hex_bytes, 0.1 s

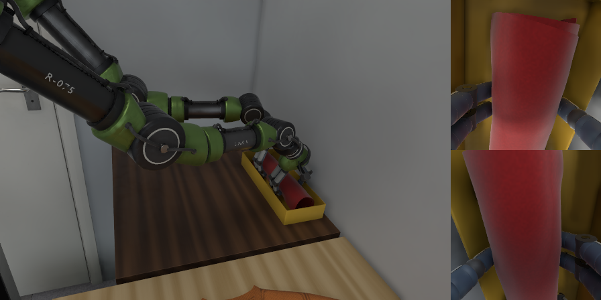R 232 538 782, 7 97 22, -94 14 -32, 57, tips 0 -37 145, 12 37 146, -12 38 146. L 196 539 883, 16 99 -3, 91 -14 40, 58, tips 0 37 145, 12 -37 146, -12 -39 147. Base. Camera 1379, 3 48 88, 100 -7 0

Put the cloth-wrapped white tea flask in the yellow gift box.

7F97FC80F800800800AA28007D581280081D80680080E802800800800800800800A7E80081D8088007ED8068007EE80B800800800
